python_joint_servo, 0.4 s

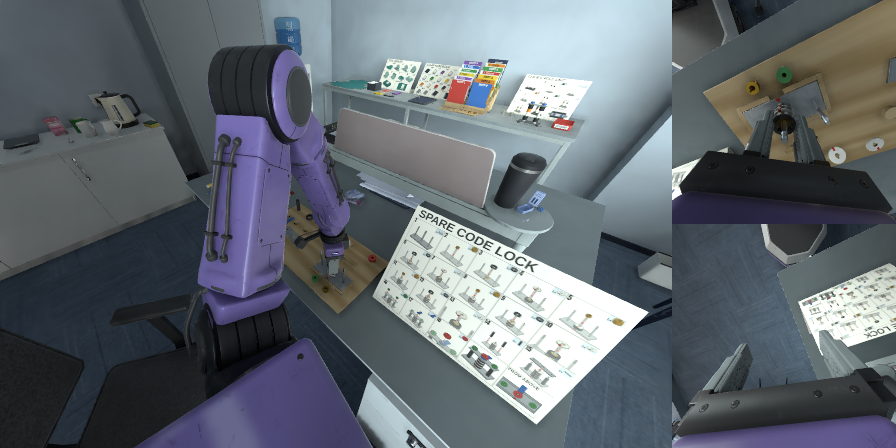R joints 152 27 59 75 12 -136 92, 461 -164 461, 0 0 -100, 0 100 0, 94. L joints 158 19 -33 127 -1 -29 -46, 335 445 61, 0 0 -100, 40 92 0, 30. Torso joints 654. Base. Head 56 42. Camera 97 69 627, 42 62 -67, 83 -56 0
right.servo_j([2.649, 0.469, 1.028, 1.314, 0.201, -2.379, 1.607])
right.gripper.move(0.094)
left.servo_j([2.764, 0.332, -0.571, 2.213, -0.013, -0.505, -0.799])
left.gripper.move(0.030)
torso.move(0.654)
base.move(0.000, 0.000, 0.000)
head.move(0.978, 0.731)

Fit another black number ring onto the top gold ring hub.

right.servo_j([2.649, 0.469, 1.028, 1.314, 0.202, -2.379, 1.607])
left.servo_j([2.750, 0.340, -0.567, 2.208, -0.017, -0.492, -0.802])
left.gripper.move(0.000)
